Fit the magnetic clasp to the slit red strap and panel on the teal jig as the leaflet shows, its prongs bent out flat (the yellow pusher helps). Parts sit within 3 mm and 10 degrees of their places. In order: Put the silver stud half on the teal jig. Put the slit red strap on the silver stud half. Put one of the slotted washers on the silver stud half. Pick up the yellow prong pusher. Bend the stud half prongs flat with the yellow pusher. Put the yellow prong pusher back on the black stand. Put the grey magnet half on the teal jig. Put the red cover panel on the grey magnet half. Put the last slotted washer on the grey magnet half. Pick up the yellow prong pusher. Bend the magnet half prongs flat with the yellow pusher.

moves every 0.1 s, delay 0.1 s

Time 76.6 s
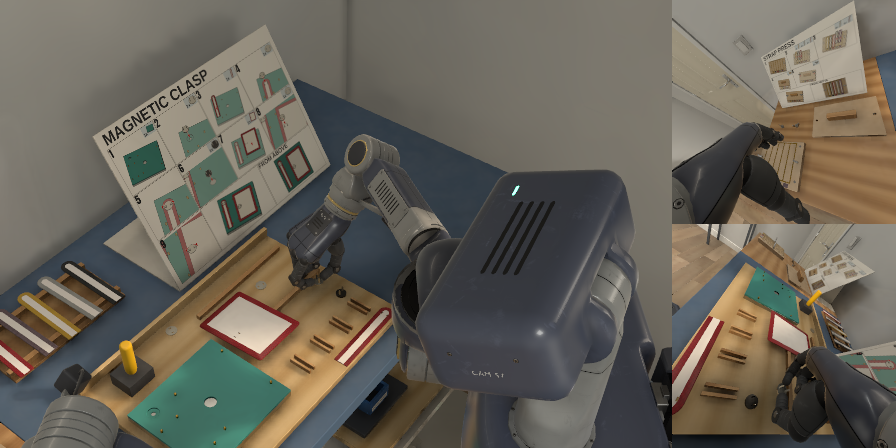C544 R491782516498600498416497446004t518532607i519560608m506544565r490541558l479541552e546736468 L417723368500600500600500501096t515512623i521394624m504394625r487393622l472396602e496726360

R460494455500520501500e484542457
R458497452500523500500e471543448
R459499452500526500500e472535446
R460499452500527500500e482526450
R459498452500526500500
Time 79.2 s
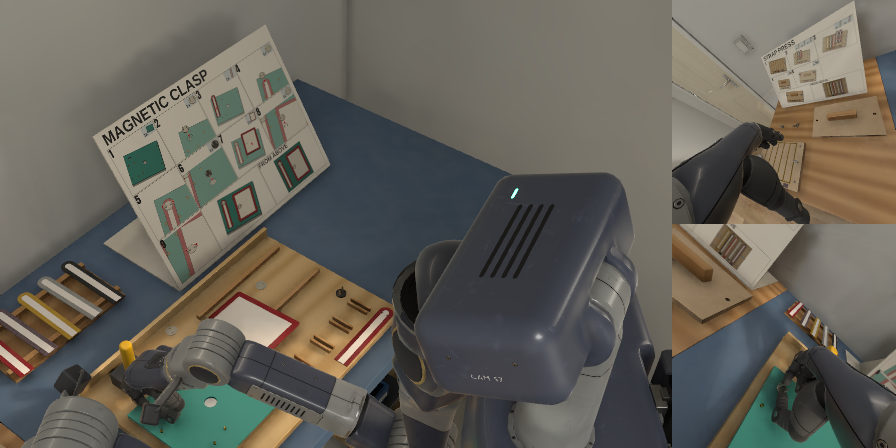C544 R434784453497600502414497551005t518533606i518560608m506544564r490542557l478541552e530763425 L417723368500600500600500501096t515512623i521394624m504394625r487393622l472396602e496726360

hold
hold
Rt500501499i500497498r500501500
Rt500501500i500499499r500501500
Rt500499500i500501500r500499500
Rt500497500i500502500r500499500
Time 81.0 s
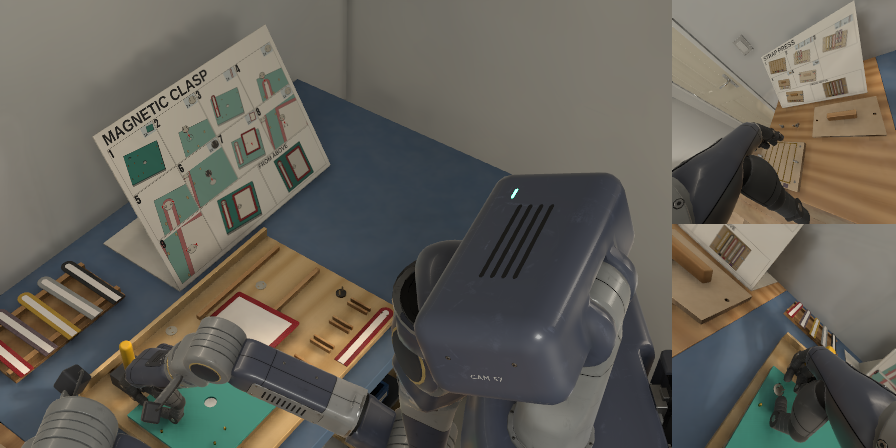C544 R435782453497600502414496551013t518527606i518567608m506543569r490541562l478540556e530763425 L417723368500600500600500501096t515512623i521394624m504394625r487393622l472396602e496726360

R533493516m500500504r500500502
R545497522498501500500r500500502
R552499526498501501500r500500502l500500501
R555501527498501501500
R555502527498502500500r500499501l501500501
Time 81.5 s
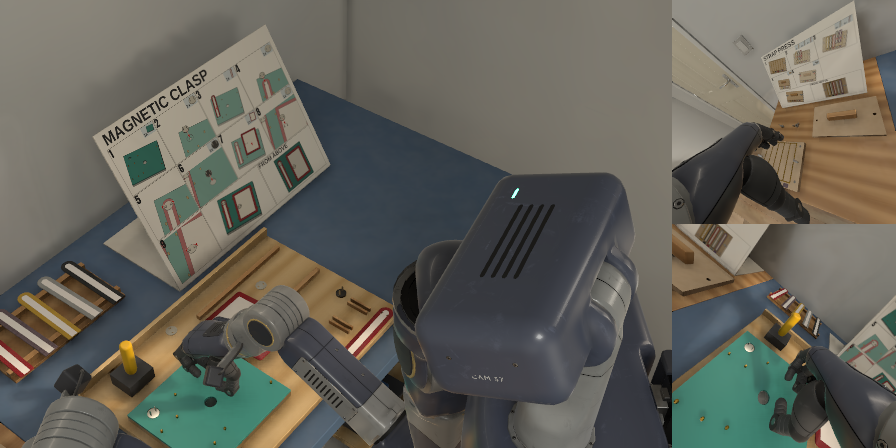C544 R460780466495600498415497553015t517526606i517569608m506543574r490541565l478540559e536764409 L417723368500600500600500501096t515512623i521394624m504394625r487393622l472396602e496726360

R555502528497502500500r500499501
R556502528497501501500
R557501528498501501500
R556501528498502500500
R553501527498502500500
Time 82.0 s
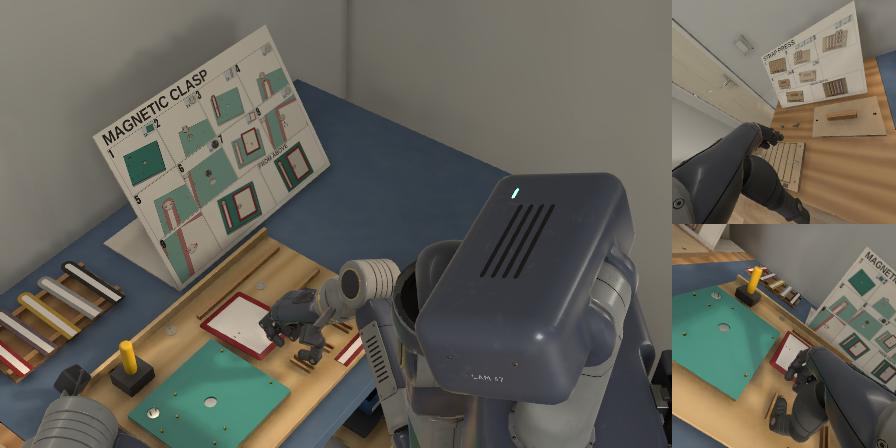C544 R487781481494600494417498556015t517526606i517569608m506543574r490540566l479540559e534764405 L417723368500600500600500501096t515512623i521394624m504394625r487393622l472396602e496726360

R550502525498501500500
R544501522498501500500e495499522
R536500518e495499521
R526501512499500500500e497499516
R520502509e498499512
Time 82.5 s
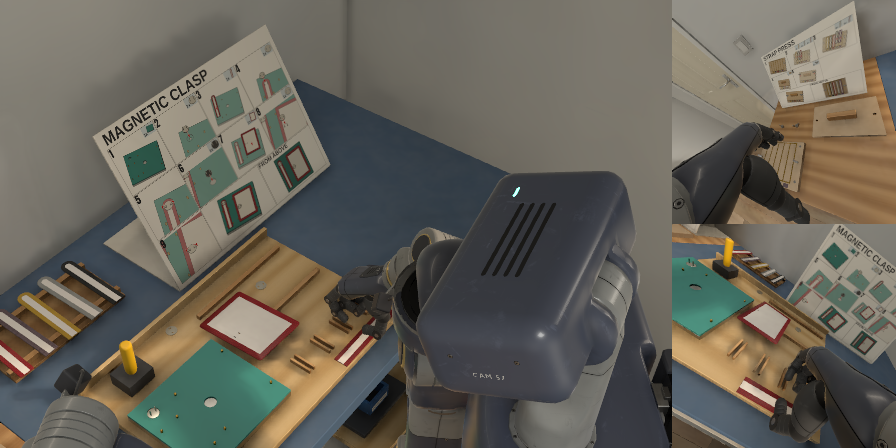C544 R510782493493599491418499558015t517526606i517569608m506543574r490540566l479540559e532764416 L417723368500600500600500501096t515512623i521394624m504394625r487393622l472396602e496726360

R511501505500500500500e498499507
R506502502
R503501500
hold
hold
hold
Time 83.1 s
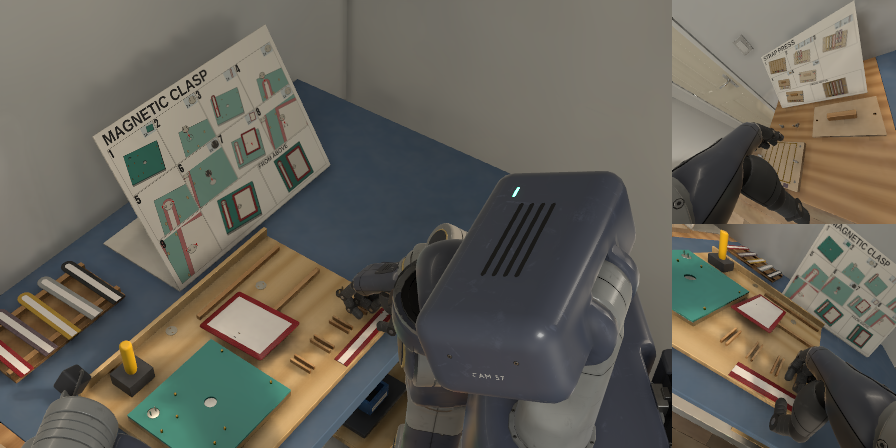C544 R515783495493599491418499558015t517526606i517569608m506543574r490540566l479540559e532764419 L417723368500600500600500501096t515512623i521394624m504394625r487393622l472396602e496726360

R501504499
R501509499
R501511499
R501509499
R500506499
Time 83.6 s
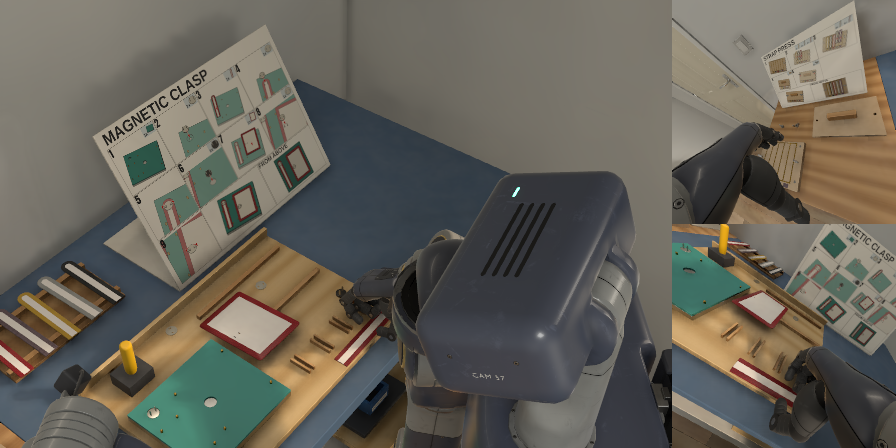C544 R515787495493599491418499558015t517526606i517569608m506543574r490540566l479540559e532764418 L417723368500600500600500501096t515512623i521394624m504394625r487393622l472396602e496726360

R500504499
hold
hold
Rt500504500i500496500
Ri500495500
hold
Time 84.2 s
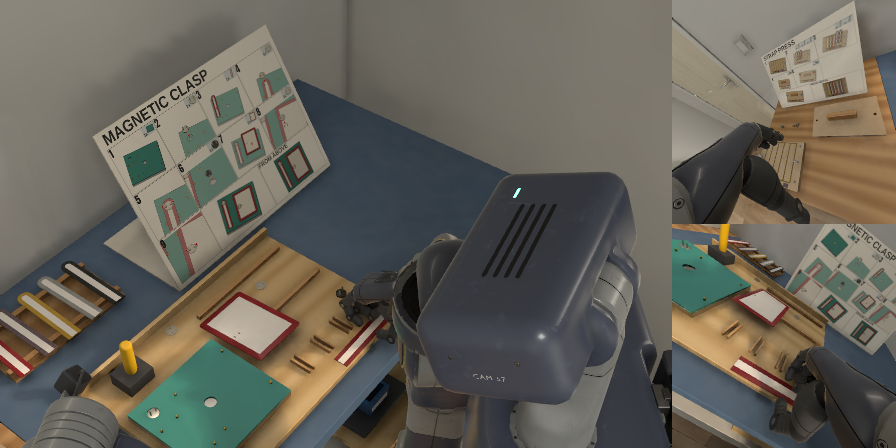C544 R515788495492599491418499558014t517527606i517567608m506543574r490540566l479540559e532764417 L417723368500600500600500501096t515512623i521394624m504394625r487393622l472396602e496726360

Rt501503500i501495500
Ri501495500
Rt500499500i500499500
Rt500501499i500497498m500500499r500500499l500500499
Rt500503499i500496498m500500497r500500497l500500497
hold
Rt500504499m500500497r500500497
Ri501495498m500500497r500500497l501501498
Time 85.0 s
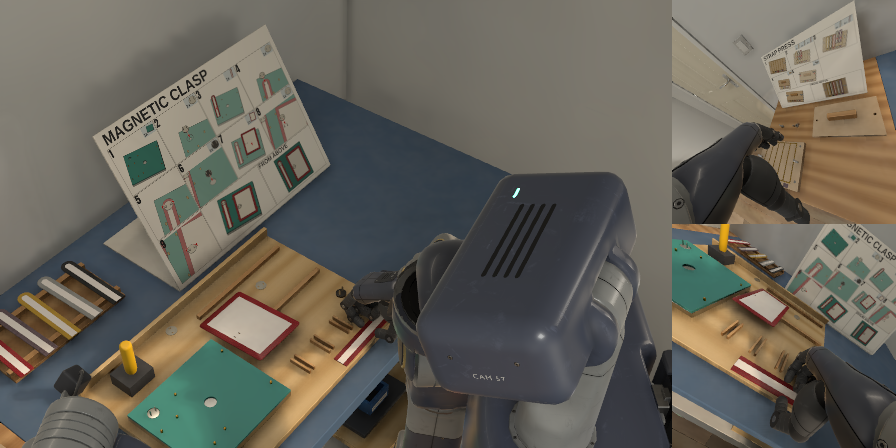C544 R515788495493599491418499558011t517528606i518565608m506543572r490540563l479540557e532764417 L417723368500600500600500501096t515512623i521394624m504394625r487393622l472396602e496726360

R501502499
Rm500500497r500500497l501501498
R501501499m500500497r500500497l500500498
R500494498
R497486497500499500500m500500497r500501497l500500498
R486481490500493501500
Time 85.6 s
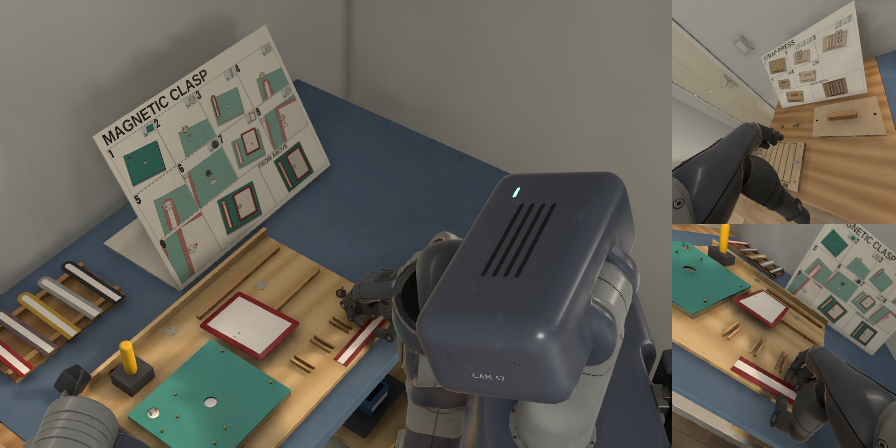C544 R514787495493599491418499558011t517529606i518565608m507543566r490540559l479540553e532764418 L417723368500600500600500501096t515512623i521394624m504394625r487393622l472396602e496726360

R474481481499485501500
R462487473499477500500m500501498r499501499l500501499
R452494467499471500500
R450498466499469501500
R451498467499468501500m500501499r500502499
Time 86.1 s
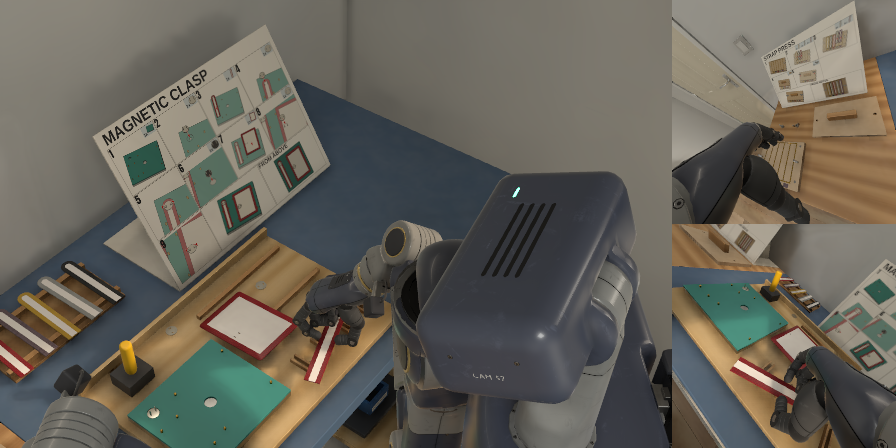C544 R495780482497599487402500522011t517529606i518565608m507544563r490541556l478542552e531764419 L417723368500600500600500501096t515512623i521394624m504394625r487393622l472396602e496726360

R452498467498467501500
R453497467498467500500
R453497467499467500500
R452498467499468501500
R452498467499469501500
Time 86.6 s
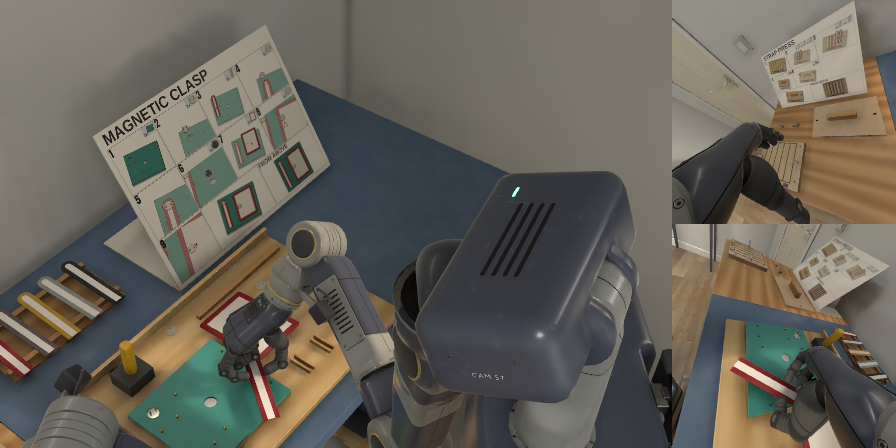C544 R469779464506599486408500460012t517529606i518565608m506545562r490543556l478542551e527762427 L417723368500600500600500501096t515512623i521394624m504394625r487393622l472396602e496726360

R453497467499471500500e477489526
R459498471499476500500
R466499476499481501500
R474500481499487501500
R482501487500492501500
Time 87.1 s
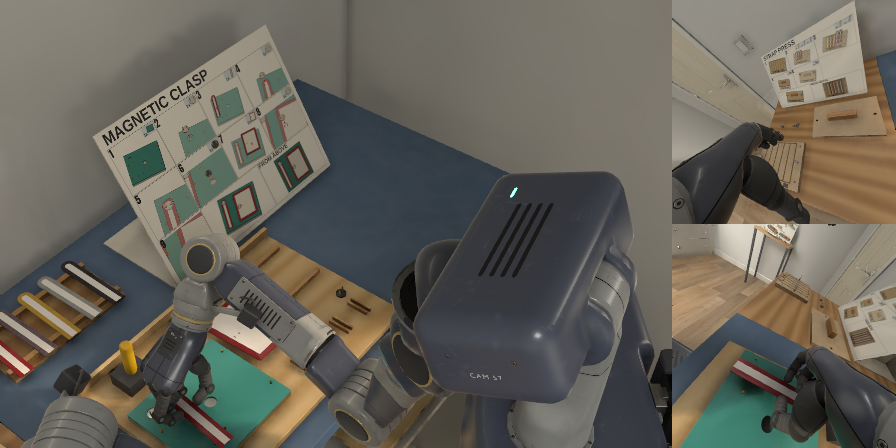C544 R446779448513598488436499423012t517529606i518565608m506545562r490543556l478542551e514757438 L416723368500600500600500501096t515512623i521394624m504394625r487393622l472396602e496726360

R491503492500496501500
R497503497
hold
R501500499500500500500
hold
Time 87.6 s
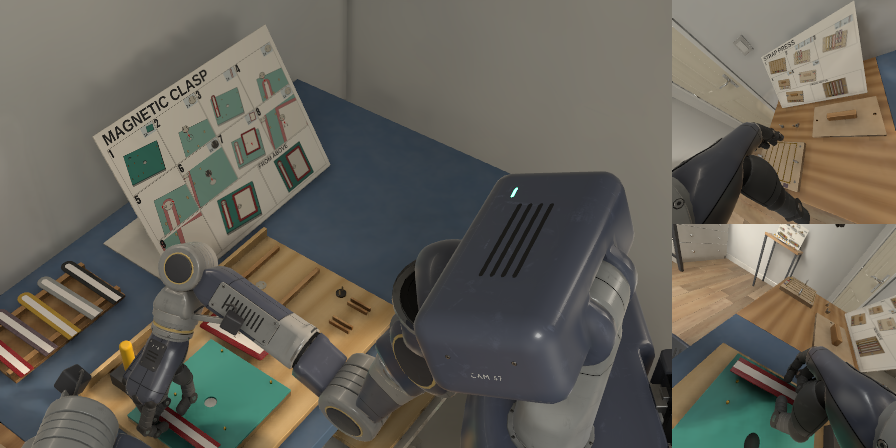C544 R442780446513599489441499420012t517529606i518565608m506545562r490543556l478542551e511755440 L417723368500600500600500501096t515512623i521394624m504394625r487393622l472396602e496726360

hold
R501500499
R500501499
R500502499
hold
hold
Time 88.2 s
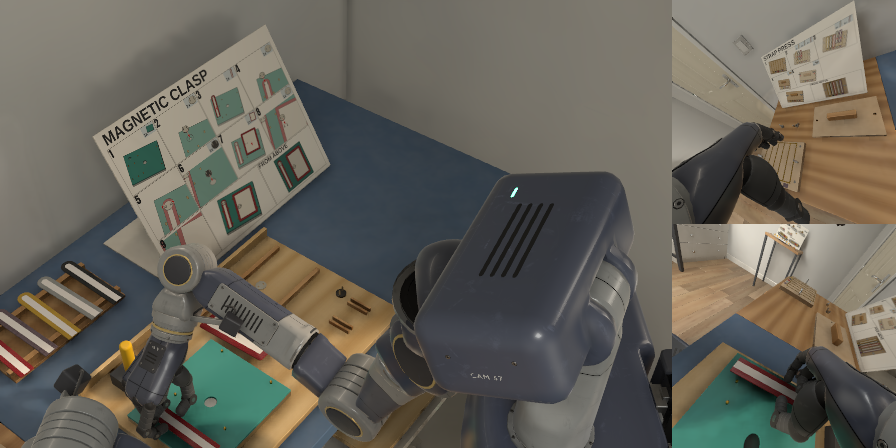C544 R442781446513598489441499419012t517529606i518565608m506545562r490543556l478542551e511755440 L417723368500600500600500501096t515512623i521394624m504394625r487393622l472396602e496726360

hold
R501500500
hold
R501501499
R501501499
R501501499
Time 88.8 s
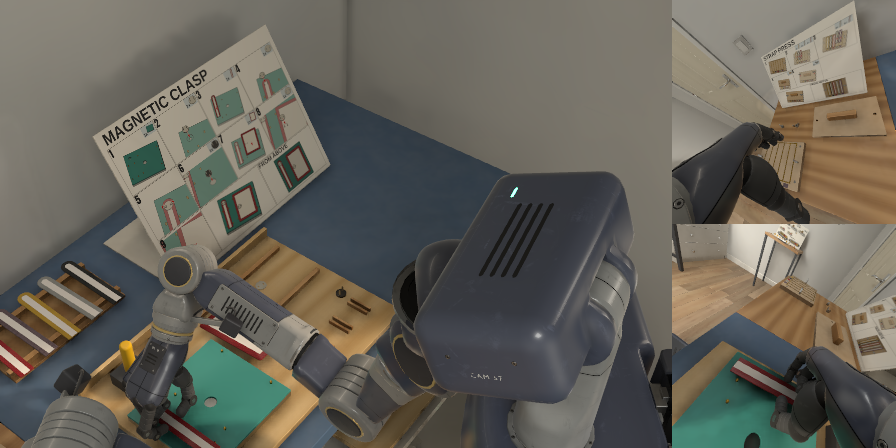C544 R442782446513598489441499420012t517529606i518565608m506545562r490543556l478542551e511755439 L417723368500600500600500501096t515512623i521394624m504394625r487393622l472396602e496726360

R501501499
hold
hold
hold
R501501499
R501503500
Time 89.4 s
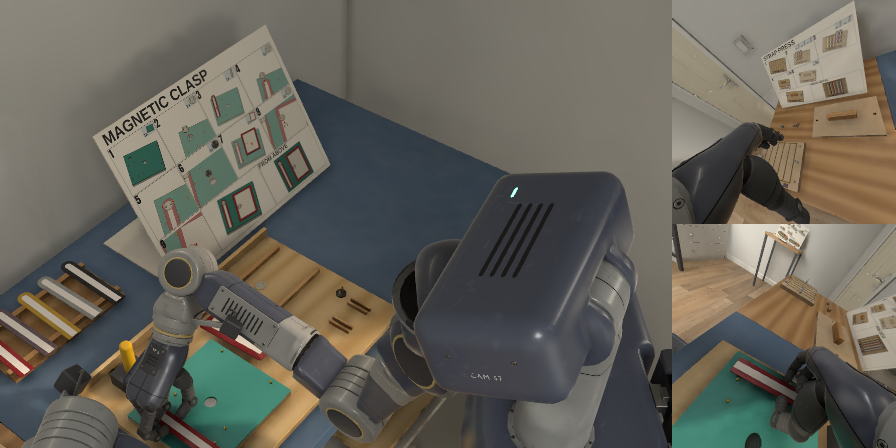C544 R442783446513598489441499420012t517529606i518565608m506545562r490543556l478542551e511756439 L417723368500600500600500501096t515512623i521394624m504394625r487393622l472396602e496726360

R501503500
R501501499t500503498i500496499
R501500499t500501500i500499500
Rt500499500i500501500
Rt500497500i500502499
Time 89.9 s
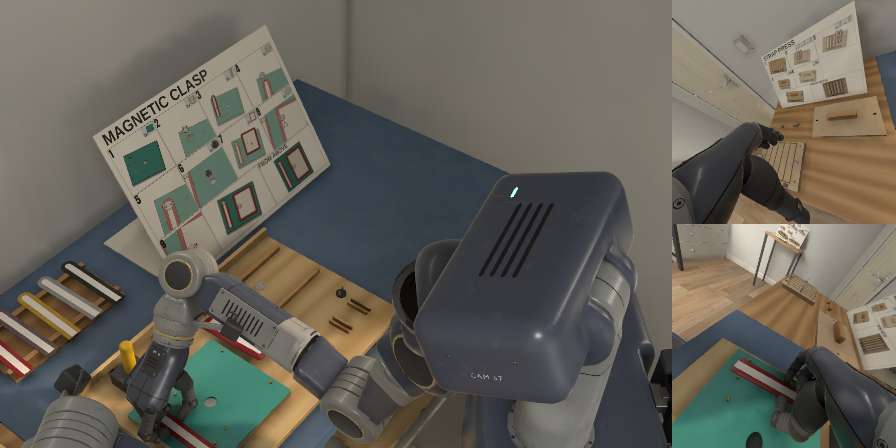C544 R442784446513598489441499420012t517529606i517565608m506545562r490543556l478542551e511756439 L417723368500600500600500501096t515512623i521394624m504394625r487393622l472396602e496726360

Rt500496500i500504499
Rt499496500i499505500m500499504r500499504l500499502
Rm500498507l501497503
Rt500498500m500499508r500498507l501498505
Rm500499507l500499503
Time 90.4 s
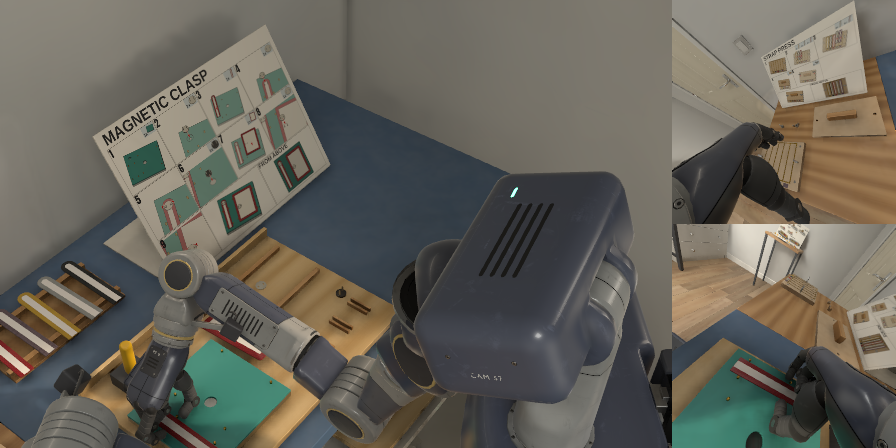C544 R442784446513598489441499420018t516524606i517570607m507544567r490542559l479540554e511756439 L417723368500600500600500501096t515512623i521394624m504394625r487393622l472396602e496726360

Rm500500505r500500503l500500502
Rr500500502l500500502
Rr500500502
Rm500500501
R501498499t500503500i500498500r500499502l501500502
R501492499i500498499r500500501
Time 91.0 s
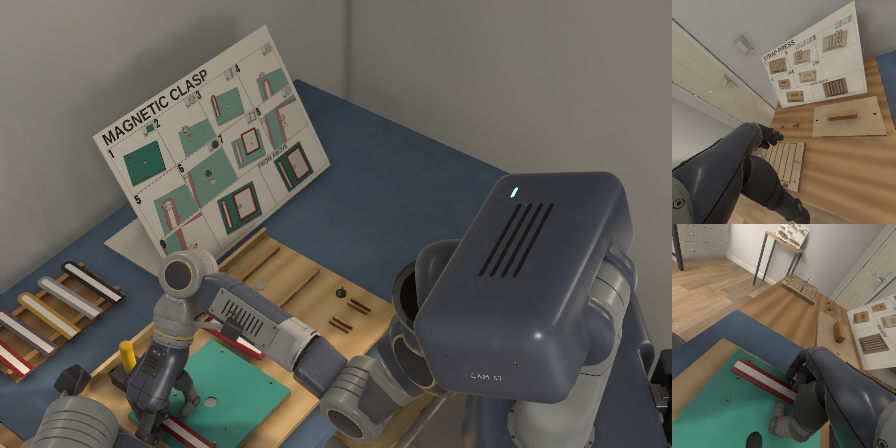C544 R442784446513598489441499420019t517523606i517570608m506543574r490541565l478539558e511756439 L417723368500600500600500501096t515512623i521394624m504394625r487393622l472396602e496726360

R501483500i500498500r500500501
R500472505501500501500i500498500
R498466514502500503500i500499501
R495473532504500505500t500501499i500498499
R493485549505500506500t500499500i500501500
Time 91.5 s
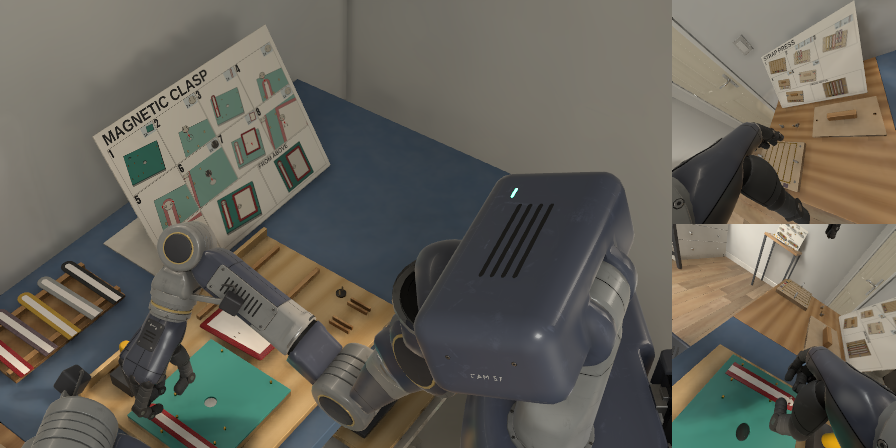C544 R441772451510599491441499419015t517526606i517568608m506543574r490541566l479539559e509753442 L417723368500600500600500501096t515512623i521394624m504394625r487393622l472396602e496726360

R491494558506500507500t500499500i500501500
R491499560507500508500
R492501558507500509500
R492503553507500508500
R494511542506500506500
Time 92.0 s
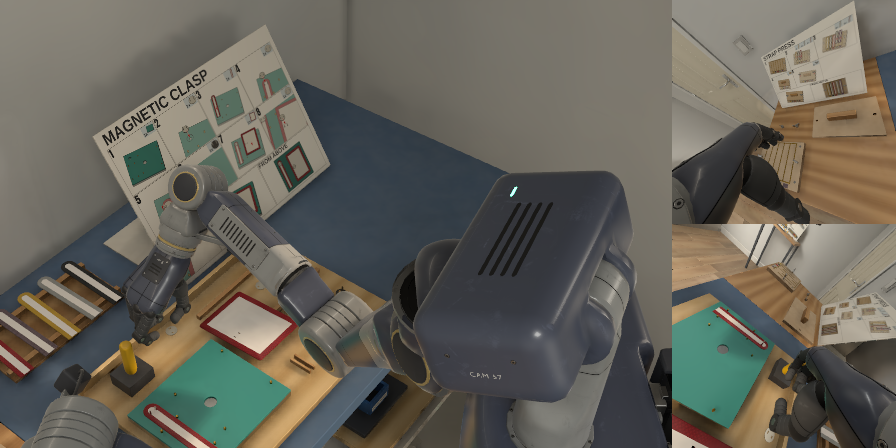C544 R435770483496600502441499419016t517525606i517568608m506543574r490541566l479539559e504742456 L417723368500600500600500501096t515512623i521394624m504394625r487393622l472396602e496726360

R496519530504501505500
R498521516503501503500
R500519505502500501500
R500513500
R500507499
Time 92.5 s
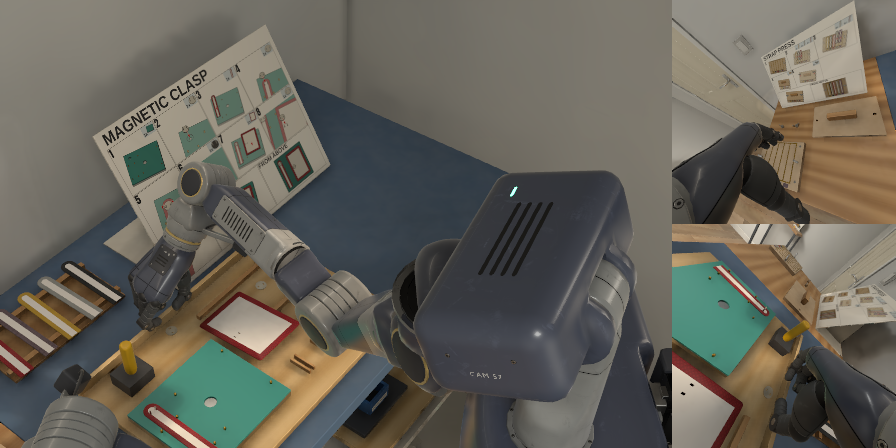C544 R433780495491599507440500420016t517525606i517568608m506543574r490541566l479539559e503737461 L417723368500600500600500501096t515512623i521394624m504394625r487393622l472396602e496726360

hold
hold
hold
R502505498
R502512497
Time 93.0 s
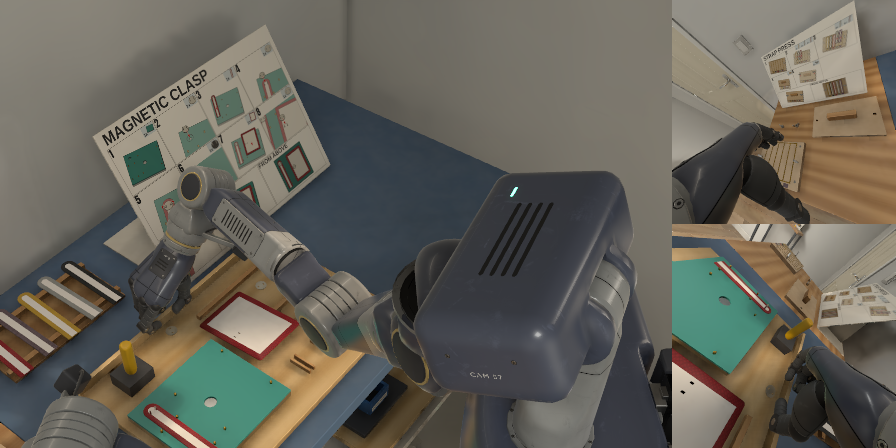C544 R433782495490599507440500420016t517525606i517568608m506543574r490541566l479539559e503737461 L417723368500600500600500501096t515512623i521394624m504394625r487393622l472396602e496726360

R501514498
R501512499
R501508499
R501505498
Ri500500501
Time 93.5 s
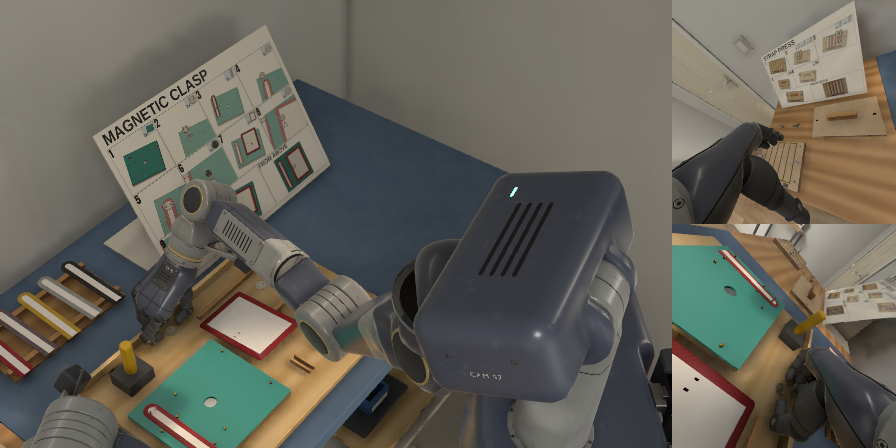C544 R433788495490599507441500420015t517525606i517568607m506543574r490541566l479539559e503738460 L417723368500600500600500501096t515512623i521394624m504394625r487393622l472396602e496726360

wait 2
Rt500504500i500497501
Rt500505500i500496501
hold
Ri500496501
Rt500502500i500496501
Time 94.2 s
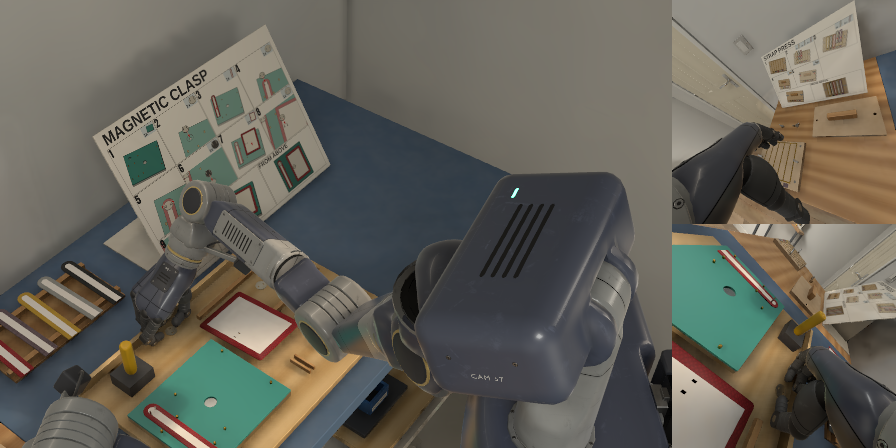C544 R432788494490599507441500420010t517530606i518565607m506543574r490541566l479539559e502738460 L417723368500600500600500501096t515512623i521394624m504394625r487393622l472396602e496726360

Ri500496501
Rt501502500i501495500
Rt501503500
Ri500495500
R503502501t500503500i500496501
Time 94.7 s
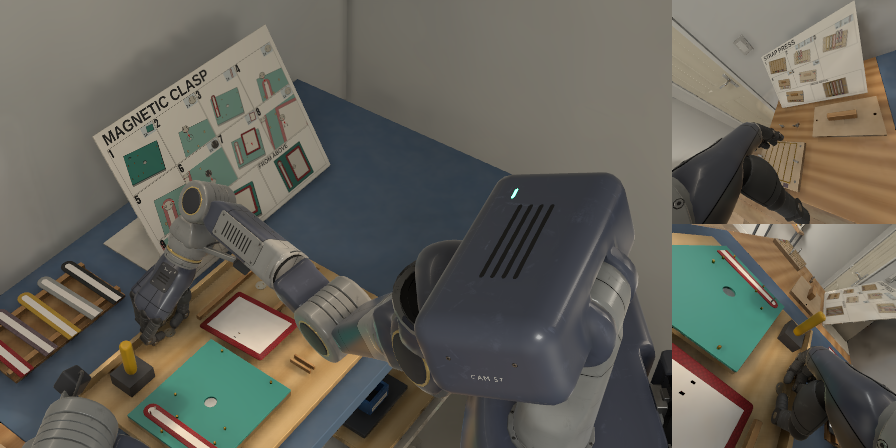C544 R432788494490599507441500420006t518532606i518562607m507543574r490541566l479539559e502738460 L417723368500600500600500501096t515512623i521394624m504394625r487393622l472396602e496726360

Rt500498499i500499500
Rt500501499i500497499m500500498r500500498l500500499
Rt500501498m500500497r500500497l500500497
Rt500503499i500496499m500500497
Rm500500497r500500497
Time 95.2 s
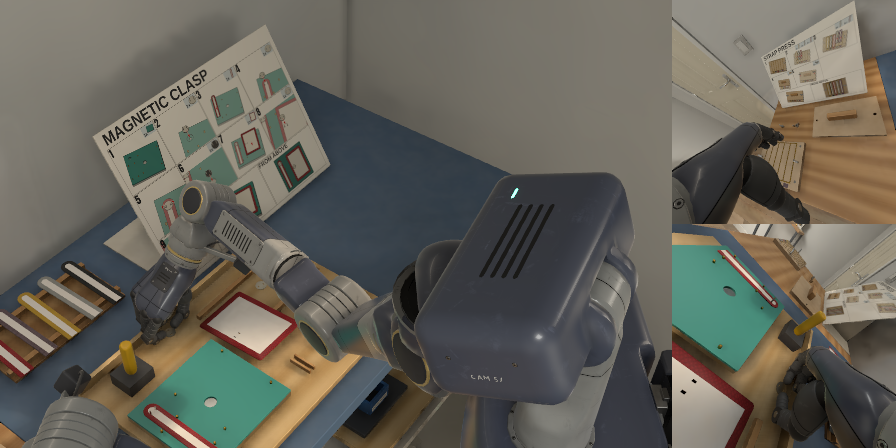C544 R433788494490599507441500420005t518533606i518562607m507543573r490541565l479539558e502738460 L417723368500600500600500501096t515512623i521394624m504394625r487393622l472396602e496726360

Rm500500497r500500497l501501498
Ri501496499m500500497l501501498
R503501500m500500497r500500497l500501498
R503494500m500500497l500500498
R502485500m500500497r500501497l500500498
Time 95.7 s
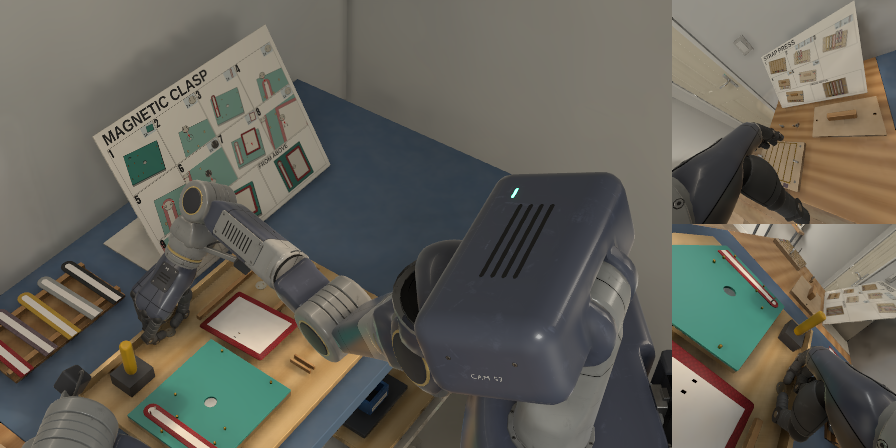C544 R433788494490599507441500420005t517533606i518561607m507543568r490541561l479540555e503738460 L417723368500600500600500501096t515512623i521394624m504394625r487393622l472396602e496726360

R501471500500501500500
R501461497500503500500e503497505
R501458490500513500500m500501499r499501499l500501499
R502460482500524500500
R502472472500530500500
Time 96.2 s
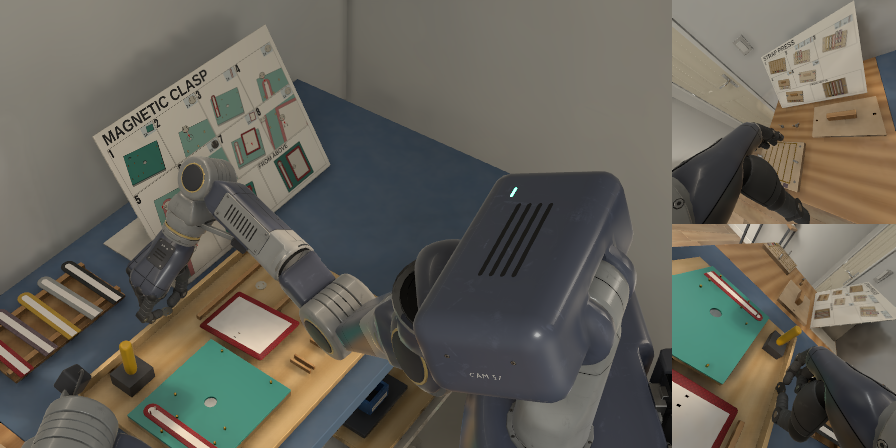C544 R433772493491599508433500425005t517533606i518561608m507544565r490541558l479540553e505740460 L417723368500600500600500501096t515512623i521394624m504394625r487393622l472396602e496726360

R502486462500532500500
R502495459500532500500
R501497459499532500500
R501498459499532500500
R502500459500532500500
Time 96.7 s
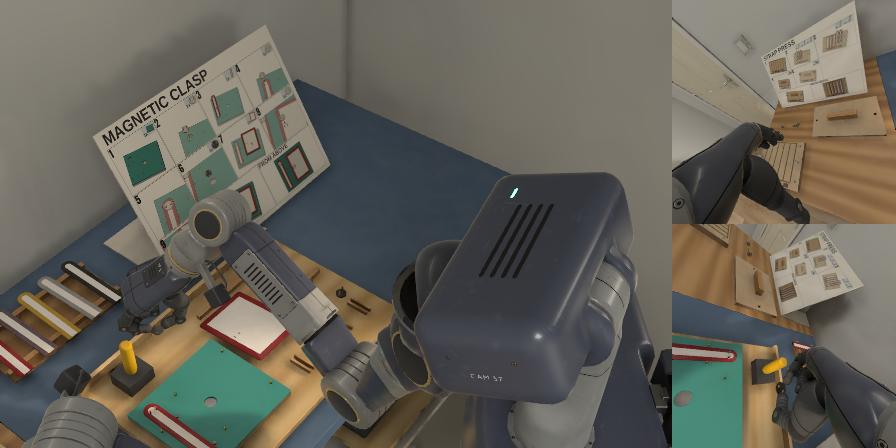C544 R434765474497599512403500476005t517533606i518561607m507544564r490542557l478541552e512755442 L417723368500600500600500501096t515512623i521394624m504394625r487393622l472396602e496726360

R502505460500531500500
R501512462500528500500
R501521472500522500500
R501528484500516500500
R501527493500509500500
